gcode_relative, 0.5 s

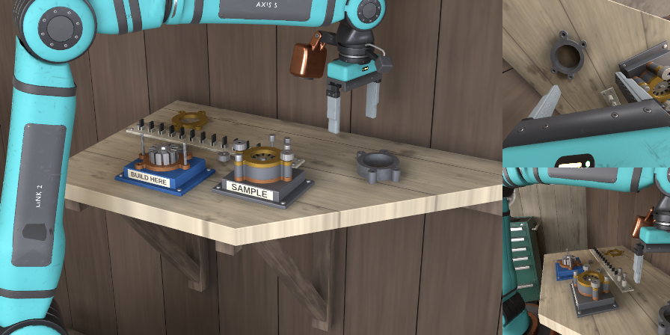R 537 -464 115, 0 1 -100, -93 37 1, 102. Camera -925 -918 712, 83 38 -42, 41 -91 -2

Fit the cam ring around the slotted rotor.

G91 G1 X12.6 Y-29.3 Z-59.3 A0.0 B-0.1 C-6.0 S102.3
